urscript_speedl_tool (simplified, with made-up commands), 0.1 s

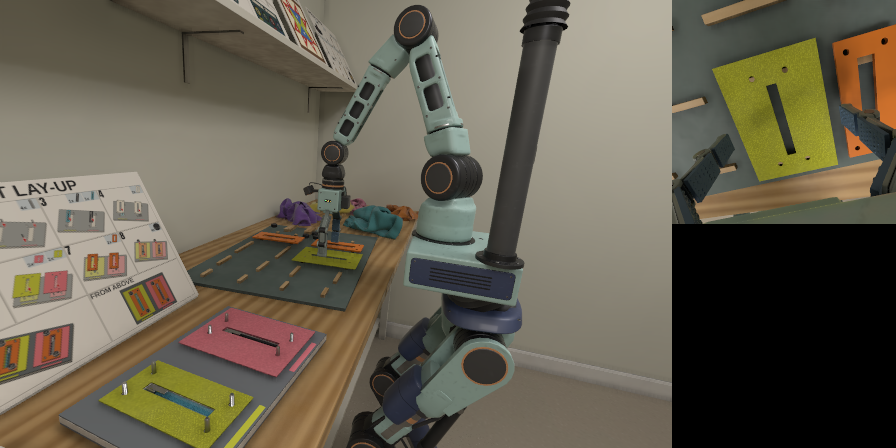R -2 316 952, 0 100 0, 24 1 97, 138. Base. Camera 359, 2 24 97, 100 -6 0

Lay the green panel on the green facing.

speedl(in_tool([0.000, 0.000, 0.000, 0.00, 0.00, 0.00]), a=5)
rq_move(0)
set_base([0.000, 0.000, 0.00])
